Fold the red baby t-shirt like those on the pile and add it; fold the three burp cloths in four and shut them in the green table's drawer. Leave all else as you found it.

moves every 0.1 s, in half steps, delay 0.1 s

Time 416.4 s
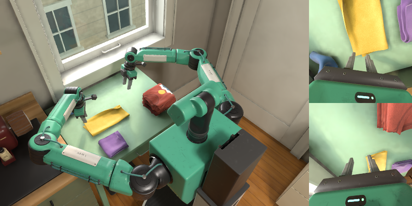C548 R459763523481597483557497418044e563709523 L405776468507600505518503402032e398702373

R483508473504498495497 L497498503498480499500
R485510472505496497497 L497500503498480499500
R485510472505496497500 L499500504498480499500
R483510470504496495500 L499498504500480500500
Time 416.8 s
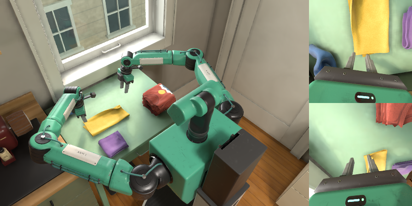C548 R456766517484598486559498419041e558708522 L404777469507600505533502406032e399702374

R483510470504496495500 L497498503500480500500
R483512470505496497500 L497498503498478499500
R482512469505496497500 L499500504498478499500
R480512468505496497500 L500500503498478499500
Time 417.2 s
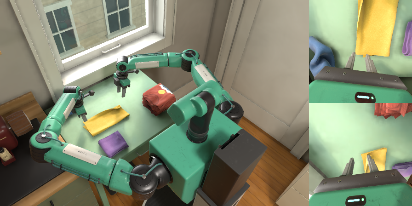C548 R452769511488599489562499421041e552709520 L403777470507600505548501412032e399702375

R480512468507496495500e463496482 L500500503498478499500
R481512466507496495500e461496481 L499498504500478500500e504498508
R483510470504496495500e467502483 L497498503500480500500
R491506482 L502498501500488500500
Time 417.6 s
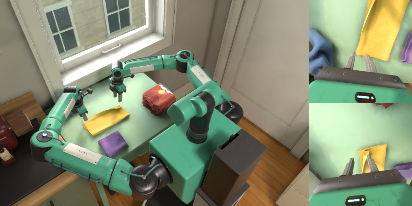C548 R447771505491599492564500423041e545708516 L402777471507600505560500420032e399702376

L503500500
R503496500502500501500 L503498500500500500500
R503496500
hold
